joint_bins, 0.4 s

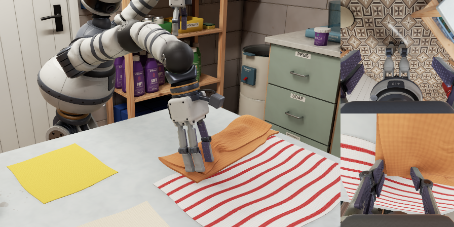R joints 138 23 -65 44 54 -69 143, 485 -625 32, 26 -19 -95, 42 90 -7, 50. L joints 157 7 85 76 -45 -102 71, 344 -8 196, 0 0 -100, 0 -100 0, 120. Torso joints 390. Camera 543 -1384 451, -15 91 -38, 99 16 -1

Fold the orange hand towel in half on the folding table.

127 128 129 130 128 130 127 107 128 128 128 128 128 128 128 255 128
